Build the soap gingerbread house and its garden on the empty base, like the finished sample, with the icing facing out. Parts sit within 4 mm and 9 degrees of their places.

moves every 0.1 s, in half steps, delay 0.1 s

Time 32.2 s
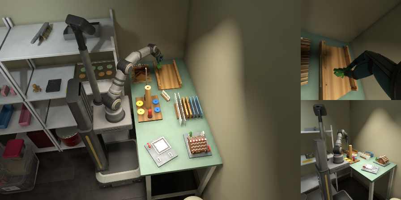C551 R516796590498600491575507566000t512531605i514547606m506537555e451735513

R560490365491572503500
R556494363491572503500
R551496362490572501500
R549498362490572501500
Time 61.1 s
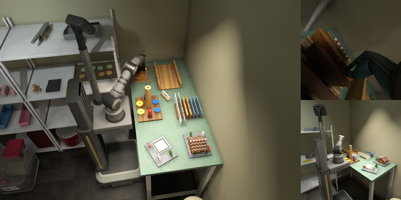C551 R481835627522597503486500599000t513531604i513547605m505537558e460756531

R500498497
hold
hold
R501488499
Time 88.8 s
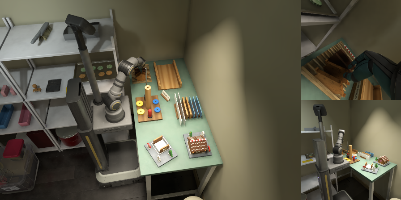C551 R474825601510599501487500599005t513527605i513553605m506536562e456737511

R501510499t500506499i500496500
Rt500506499i501496500
R501500499t500502500
Rt500503499i500496499
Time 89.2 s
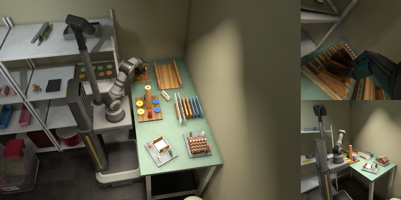C551 R474827601510599502487500599000t513532605i513550606m506536562e456737511

Rt501505498i501494498m500500498
Rt501506498m500500497
R501494499t501508498i501493498
R501482499m500500497
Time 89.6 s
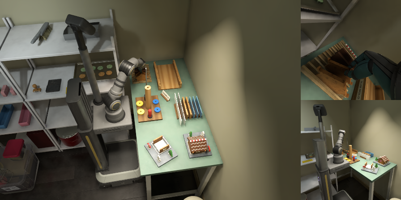C551 R474827601510599502487500599000t513532604i514549605m506536559e456737511

R501464499m500500497
R500444497t500507498
R500420497e465474480
R502398496m500501498e458470476
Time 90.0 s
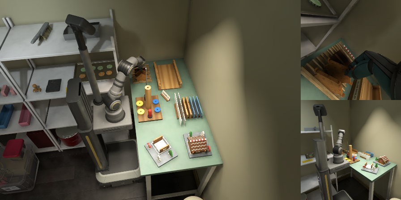C551 R474819601510599502487500599000t513532605i513549606m506537557e453734509

R516382488501508501500
R539376472500520503500
R566384447500538503500
R586398428498554504500
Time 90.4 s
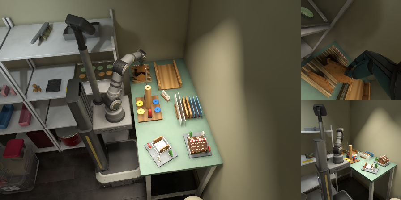C551 R479799597509600501496499600000t513532605i513549606m506538555e446729503

R596418413498564504500
R597436404497570503500
R590450400497574503500
R583460398496574501500
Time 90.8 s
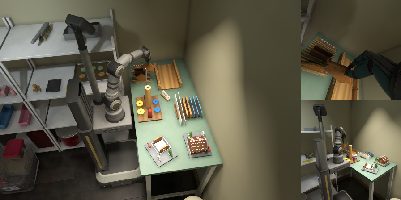C551 R494787582507600497534501594000t513532605i513549606m506538555e439726496

R573466396496576501500
R566472395496574501500
R559476393497576500500
R552478391497574500500
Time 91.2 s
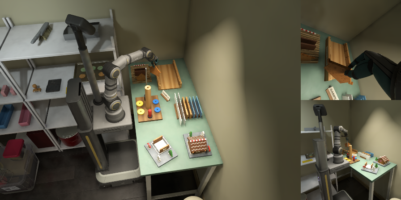C551 R505782565503600493571503571000t512532605i513549606m506538555e434724491

R545482390496574501500
R539484390496574501500
R535488388494576500500
R527490388494576500500
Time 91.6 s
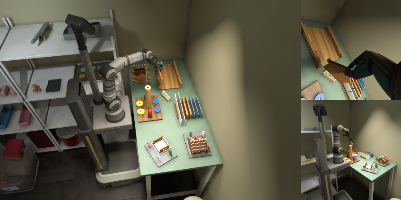C551 R511780548499600490592505540000t512532605i513549606m506538555e431724488

R519492386494576500500
R514494386494574500500
R510496384496574498500
R507496384496574498500
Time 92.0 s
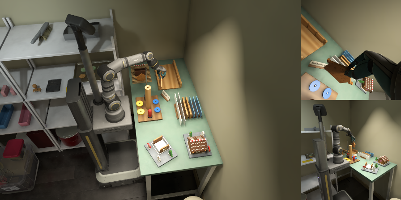C551 R515779527494599489600505491000t512532605i513549606m506538555e428724485

R503498383496574498500
R498500381496576501500
R494504382496576501500
R491504382496574501500
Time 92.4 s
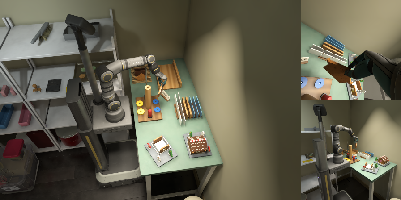C551 R514778507490599491586504450000t512532605i513549606m506538555e426724484

R488506382496574498500
R486508382496574498500t502506498
R484510383496574498500
R483510385496574498500
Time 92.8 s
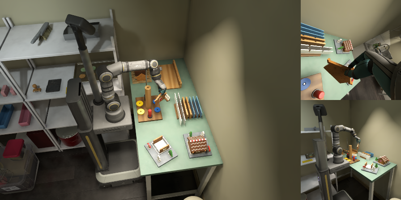C551 R512780488488599494557502418000t513532605i513549606m506538555e427724484

R483512385496574498500
R481514386496574498500
R480516388497574500500
R480518388497574500500
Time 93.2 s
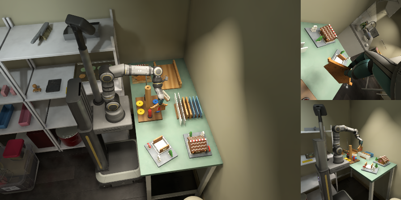C551 R508782469487599498518500402000t513532605i513548606m506538555e430724484

R480522388497574500500
R481524389497574497500
R481528392497574497500
R484530395497574497500
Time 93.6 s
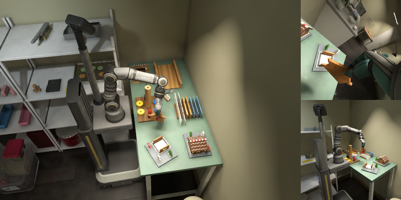C551 R505786451488599502475499403000t513532605i513548606m506538555e438725483

R485536396499574499500
R487542398499574499500
R491554399499574499500
R492568401497574497500
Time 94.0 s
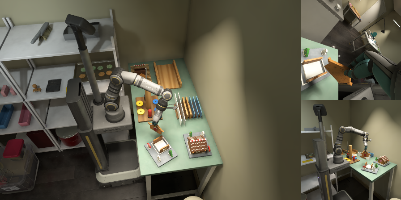C551 R502792436490599506440499420000t513532605i513548606m506538555e447727481

R494584415499564499500
R496602438499548499500
R500606465499528499500t499506498
R501598483
